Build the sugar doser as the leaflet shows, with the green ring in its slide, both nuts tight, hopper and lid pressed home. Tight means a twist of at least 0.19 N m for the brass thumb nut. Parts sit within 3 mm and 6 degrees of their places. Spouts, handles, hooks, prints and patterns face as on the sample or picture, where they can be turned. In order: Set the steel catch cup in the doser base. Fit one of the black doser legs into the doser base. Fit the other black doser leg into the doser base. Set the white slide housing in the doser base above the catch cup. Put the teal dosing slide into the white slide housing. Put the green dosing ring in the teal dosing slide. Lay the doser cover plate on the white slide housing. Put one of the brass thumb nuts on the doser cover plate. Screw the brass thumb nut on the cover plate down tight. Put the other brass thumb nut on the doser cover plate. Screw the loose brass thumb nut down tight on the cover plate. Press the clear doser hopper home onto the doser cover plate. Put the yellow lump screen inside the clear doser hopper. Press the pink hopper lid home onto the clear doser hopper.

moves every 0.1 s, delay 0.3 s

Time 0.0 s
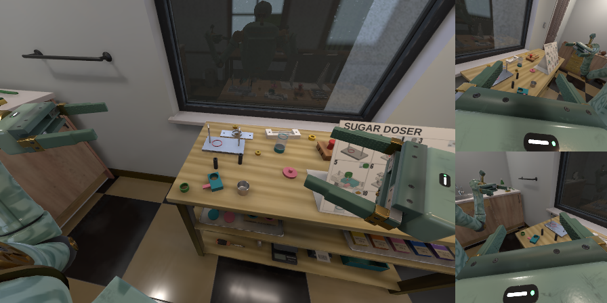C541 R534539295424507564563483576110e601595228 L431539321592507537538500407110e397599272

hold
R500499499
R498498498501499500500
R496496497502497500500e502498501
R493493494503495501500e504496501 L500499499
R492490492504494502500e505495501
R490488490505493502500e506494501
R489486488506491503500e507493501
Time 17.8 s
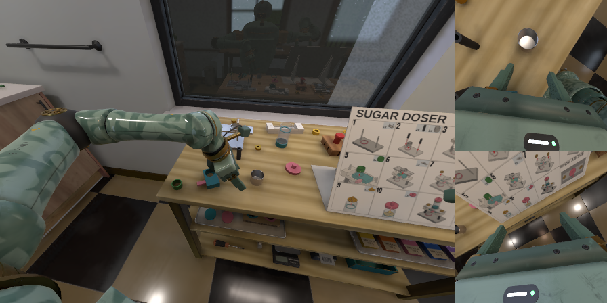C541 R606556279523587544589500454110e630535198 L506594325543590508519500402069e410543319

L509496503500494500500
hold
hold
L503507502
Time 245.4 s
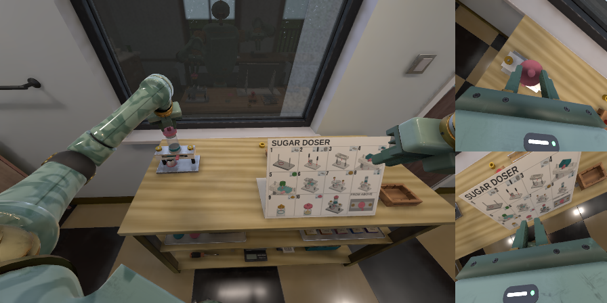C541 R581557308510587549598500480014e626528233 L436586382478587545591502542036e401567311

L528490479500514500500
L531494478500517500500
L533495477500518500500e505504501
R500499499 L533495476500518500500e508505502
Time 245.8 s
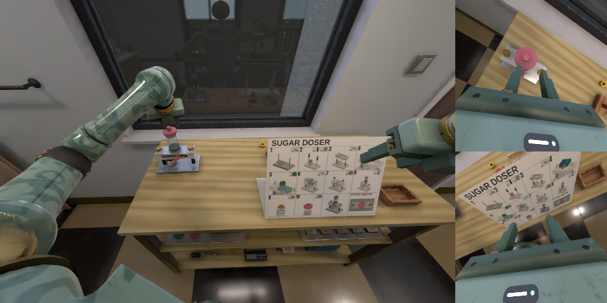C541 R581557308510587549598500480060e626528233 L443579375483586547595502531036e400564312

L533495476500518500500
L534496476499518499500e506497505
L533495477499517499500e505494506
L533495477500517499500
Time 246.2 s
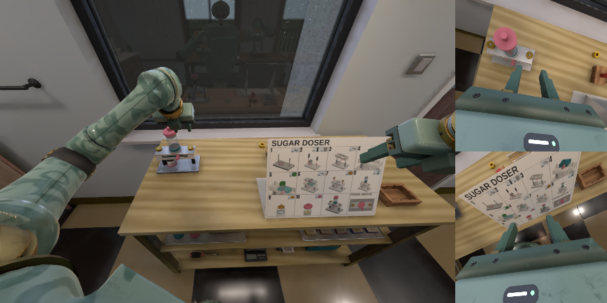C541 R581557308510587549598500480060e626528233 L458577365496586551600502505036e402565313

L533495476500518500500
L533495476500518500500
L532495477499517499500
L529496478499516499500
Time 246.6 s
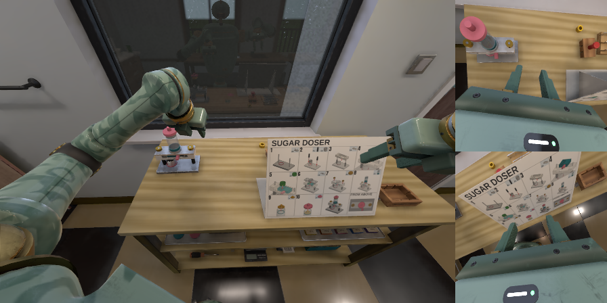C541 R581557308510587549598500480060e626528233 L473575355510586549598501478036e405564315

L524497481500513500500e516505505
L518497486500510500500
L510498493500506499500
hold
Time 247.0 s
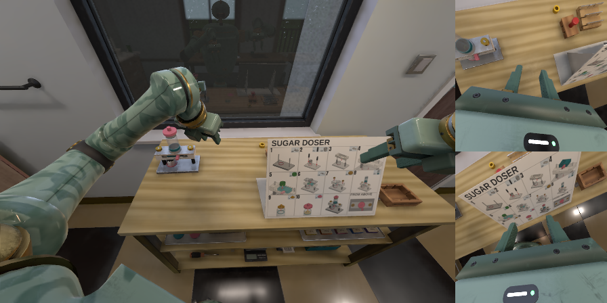C541 R581557308510587549598500480060e626528233 L486573346522587545589501455036e412564318

hold
hold
hold
hold
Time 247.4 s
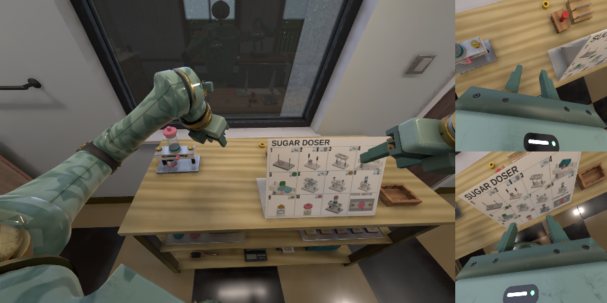C541 R581557308510587549598500480060e626528233 L490573343526586543586500448036e416566319

hold
hold
L500499499
hold
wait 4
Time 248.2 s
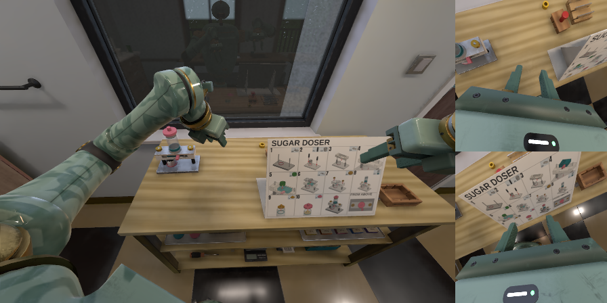C541 R581557308510587549598500480060e626528233 L490573343526586543586500448036e416565319

hold
hold
hold
hold
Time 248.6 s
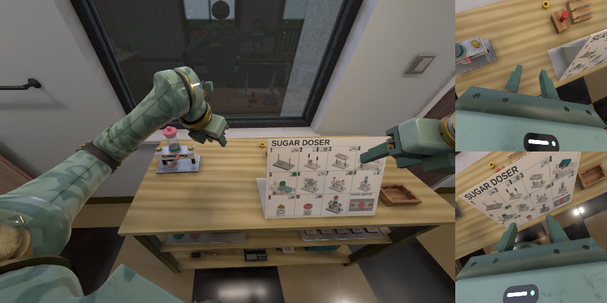C541 R581557308510587549598500480060e626528233 L490573343526586543586500448036e416565319

done
